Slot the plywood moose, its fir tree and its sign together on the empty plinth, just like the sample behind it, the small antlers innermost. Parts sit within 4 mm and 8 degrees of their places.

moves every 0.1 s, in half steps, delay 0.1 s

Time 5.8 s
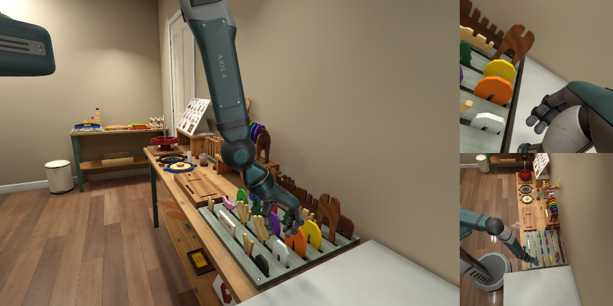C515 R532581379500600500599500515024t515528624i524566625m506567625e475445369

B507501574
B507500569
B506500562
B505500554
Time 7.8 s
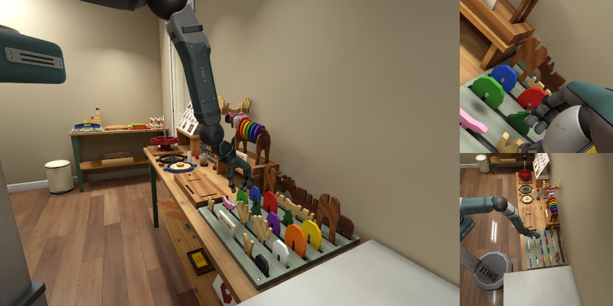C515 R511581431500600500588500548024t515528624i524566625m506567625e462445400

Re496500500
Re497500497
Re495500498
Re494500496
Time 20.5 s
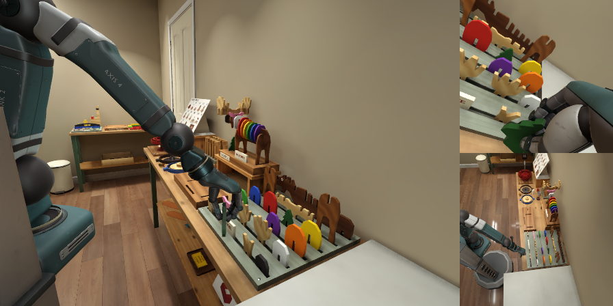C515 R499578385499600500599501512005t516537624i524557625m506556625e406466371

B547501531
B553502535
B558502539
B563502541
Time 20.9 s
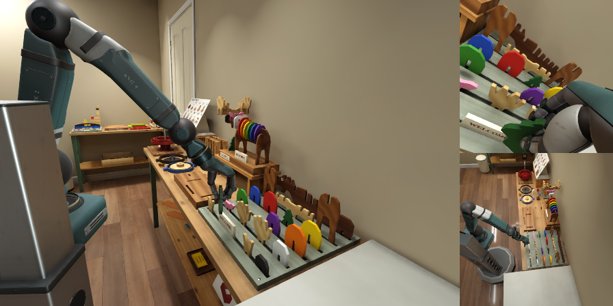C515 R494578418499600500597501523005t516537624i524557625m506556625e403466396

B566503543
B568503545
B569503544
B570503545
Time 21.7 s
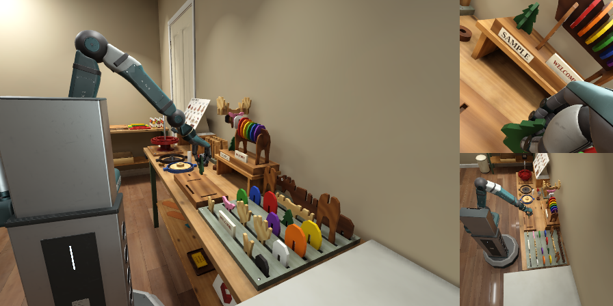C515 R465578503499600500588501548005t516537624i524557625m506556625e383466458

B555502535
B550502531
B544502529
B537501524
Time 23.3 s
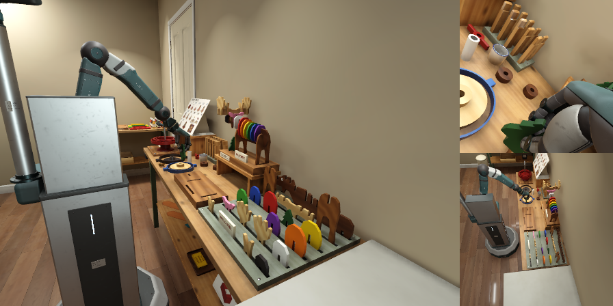C515 R439579547500600500580501560005t516537624i524557625m506556625e367466488

R537530453498512498500
R537540453498512498500
R531544460498510498500
R520544474
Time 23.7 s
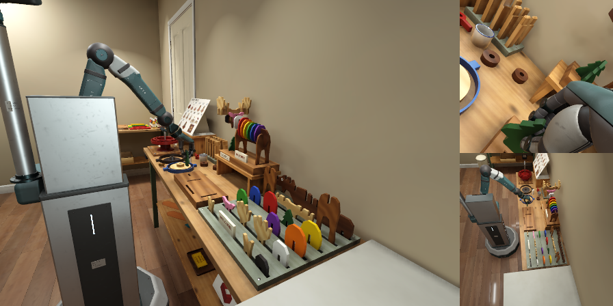C515 R446587538501600499585500553005t516537624i524557625m506556625e374468490

R509538486
R504524493500502500500
hold
hold
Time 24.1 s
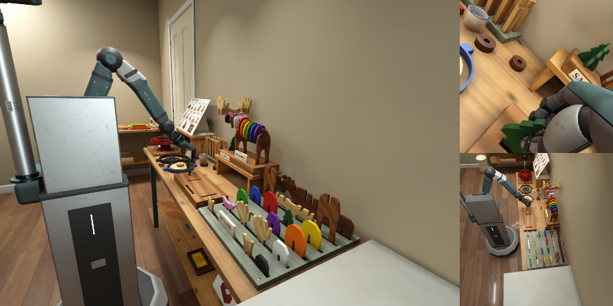C515 R448593535501600499586500551005t516537624i524557625m506556625e379470492

hold
R500504498
R503510497500500498500
R502512498
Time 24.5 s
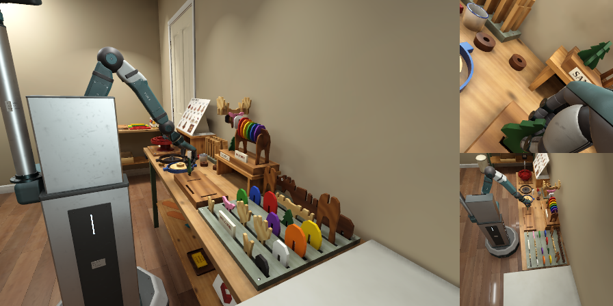C515 R449594535502600499586499551005t516537624i524557625m506556625e379471492

R500512500
R498514500i499496499
R500516500
R500514500
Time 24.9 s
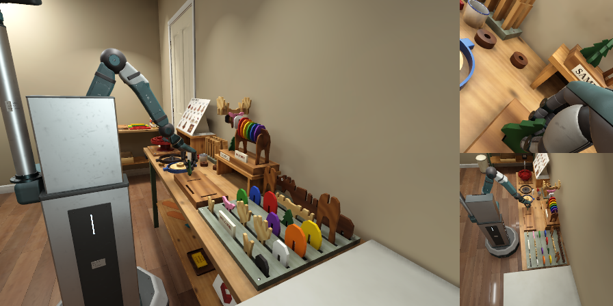C515 R448597535502600499586499551005t516537624i523557625m506556625e382472493

R500512500
R500512500
R500512500
R500508500
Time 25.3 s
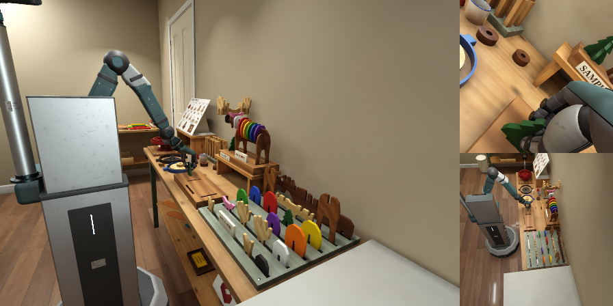C515 R449600535502600499586499551005t516537624i523557625m506556625e384473495

hold
hold
Rt500505498i500498499m500497499
Rt500499500i500499500m500499500
Rt500498500i500502500m500502500
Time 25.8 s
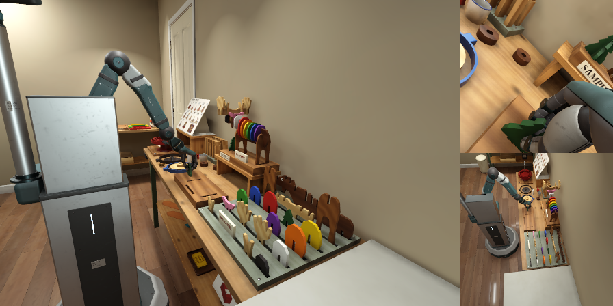C515 R448600535502600499586499551005t516537624i524557625m507556625e384473495

Rt500496500i500504500m500504500
hold
Rt500498500m500503500
Rm500502500
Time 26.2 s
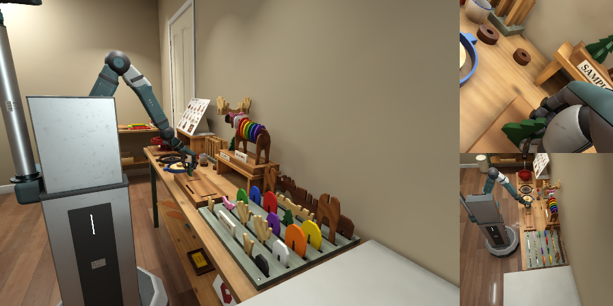C515 R448601535502600499586499551013t515533624i524561625m507560625e384473495

Rt500499500
hold
hold
hold
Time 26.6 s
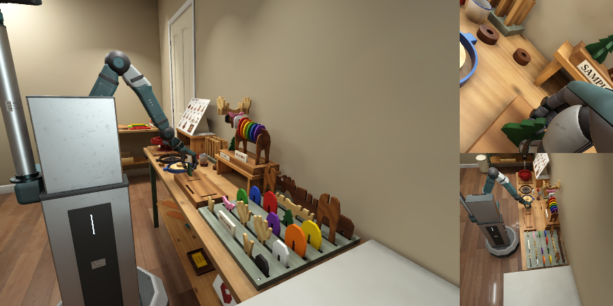C515 R448601535502600499586499551014t515532624i524561625m507562625e384473495

hold
R500488500
R500466500
R500444500t500495500i500505500m500505500
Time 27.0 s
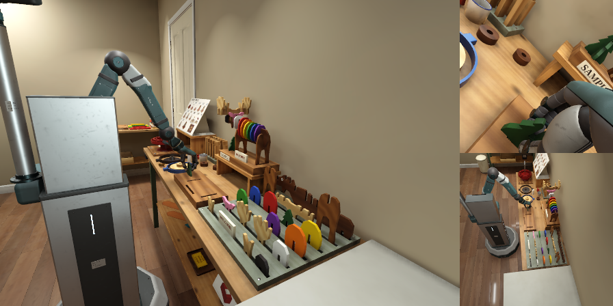C515 R449599535502600499586499551015t515532624i524561625m507562625e381472493

R502426500
R504432501495492495500
R510454502490482488500t500499500
R513478505487476483500
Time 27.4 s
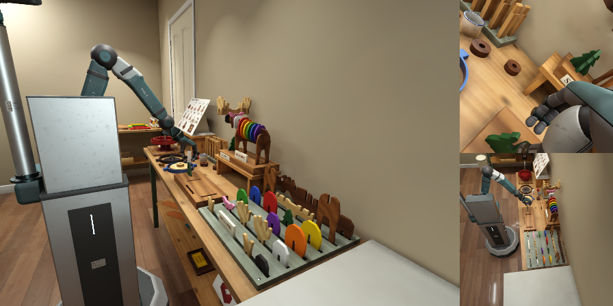C515 R449585535505600497584497555024t515527624i524566625m507566625e372468488

R515492507486474481500
R513500505486474481500
R513502505486476481500
R513504505486476481500
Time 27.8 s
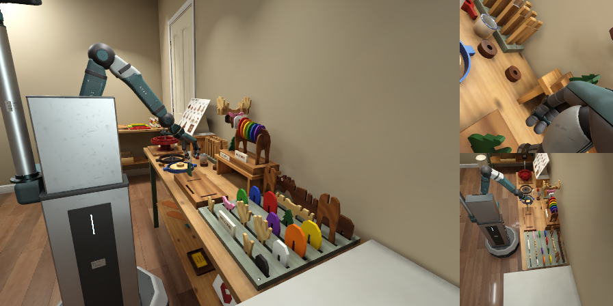C515 R453583535521597489571493570024t515527624i524566625m507567625e373468489

R513506505486476481500
R513508505486476481500
R513508505484476480500
R513508505484478480500
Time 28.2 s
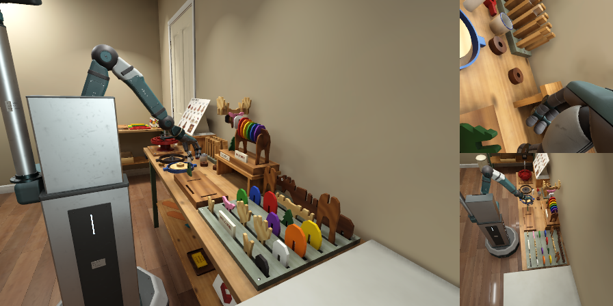C515 R457584536537591484555492583024t515527624i524566625m507567625e376469491

R512508503484478478500
R512508503484478478500
R513508505484480480500
R513508505486482481500
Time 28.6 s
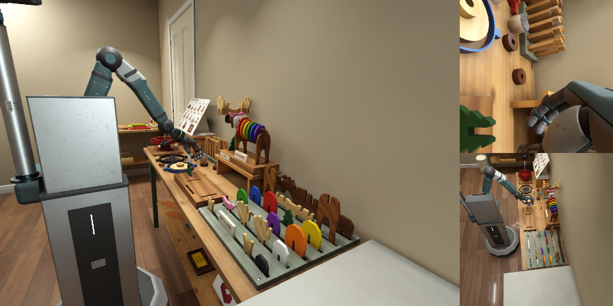C515 R460585537554582481539496592024t515527624i524566625m507567625e379471493

R512508503487484483500
R506506501490488488500
hold
hold
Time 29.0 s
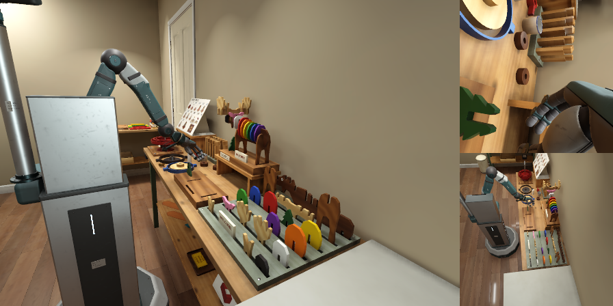C515 R463587537565574480529500596024t515527624i524566625m507567625e381472494

R500498500500500500500
hold
B500500497
B500500488
B500500475
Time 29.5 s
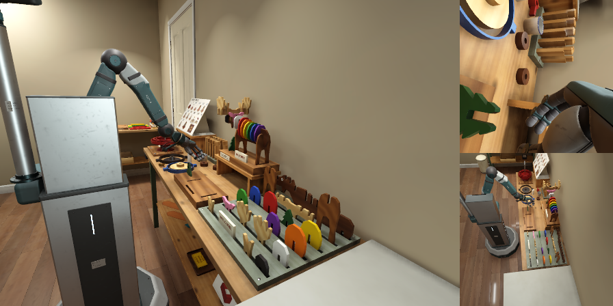C515 R463586537565573480530500595024t515527624i524566625m507567625e381472494

R502500498 B500500462
B500500450
B500500441
B500500434
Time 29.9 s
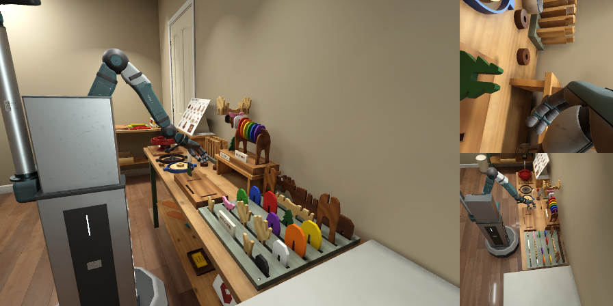C515 R472586523562573472542500591024t515527624i524566625m507567625e386472490

R500500498 B500500429
B501500425
B501500424
R500500500500500500500 B500500427
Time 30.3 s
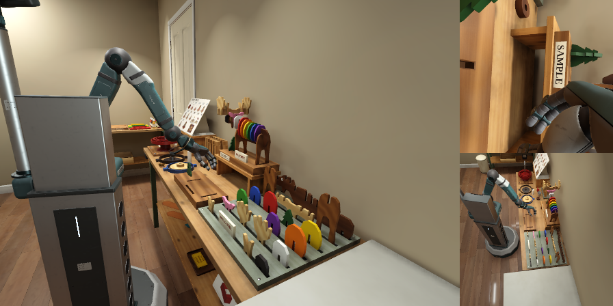C515 R482586496554573459561500579024t515527624i524566625m507567625e391472484

B500500431
B500500437
B500500445
B500500456
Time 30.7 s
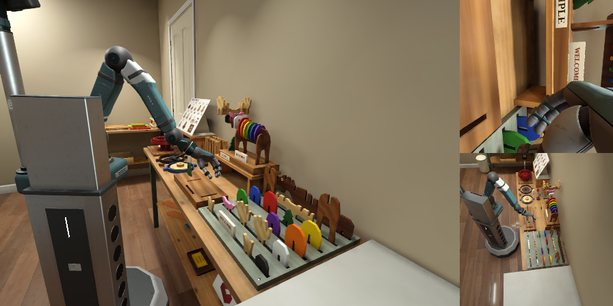C515 R486586470544573449576500565024t515527624i524566625m507567625e394472477

R500500500 B500500468
R499500503 B500500480
hold
R501500502
